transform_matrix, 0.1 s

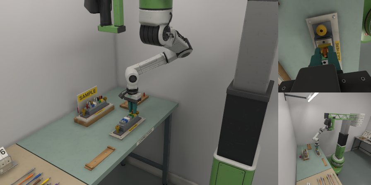R 538 -122 890, 0 0 -100, -100 3 0, 18. Base. Camera -170 939 1614, 48 -77 -43, -85 -53 -1
matrix: -0.028 -1.000 0.004 0.538 -1.000 0.028 0.000 -0.122 0.000 -0.004 -1.000 0.890; gripper: 0.018
base: 0.000 0.000 0.000

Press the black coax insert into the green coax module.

matrix: -0.027 -1.000 0.004 0.541 -1.000 0.027 0.001 -0.125 -0.001 -0.004 -1.000 0.919
